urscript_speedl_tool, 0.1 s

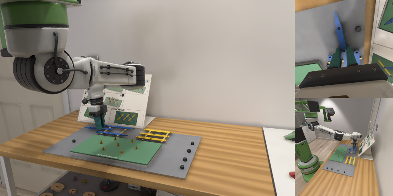R -258 435 1127, 6 100 -2, 37 0 93, 20. Base. Camera 461, -1 25 97, 100 4 0

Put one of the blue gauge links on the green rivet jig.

speedl(in_tool([0.000, 0.000, 0.000, 0.00, 0.00, 0.00]), a=5)
rq_move(255)
set_base([0.000, 0.000, 0.00])
